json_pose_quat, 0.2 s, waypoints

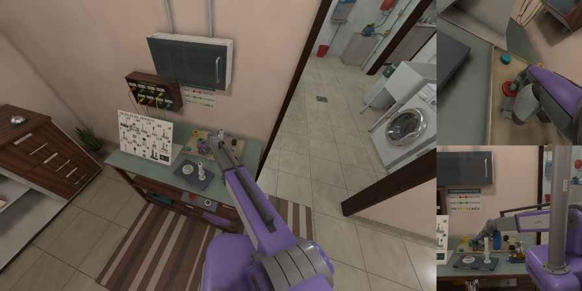R 702 338 1, 2 2 -100, 67 74 3, 4, tips 18 31 104, 18 64 105, 6 36 87, -8 31 78, -18 32 70. Base. Head 4 49. Camera 34 177 863, 65 4 -76, 7 -100 0
{"arm": {"position": [0.702, 0.338, 0.001], "rotation": [0.003, 0.360, 0.933, 0.014], "gripper": 0.004, "thumb": [0.018, 0.031, 0.104], "index": [0.018, 0.064, 0.105], "middle": [0.006, 0.036, 0.087], "ring": [-0.008, 0.031, 0.078], "little": [-0.018, 0.032, 0.070]}, "base": [0.000, 0.000, 0.000], "head": [0.068, 0.856]}

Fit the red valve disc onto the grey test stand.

{"arm": {"position": [0.701, 0.338, -0.004], "thumb": [0.017, 0.031, 0.104], "middle": [0.007, 0.036, 0.087], "little": [-0.018, 0.032, 0.071]}}
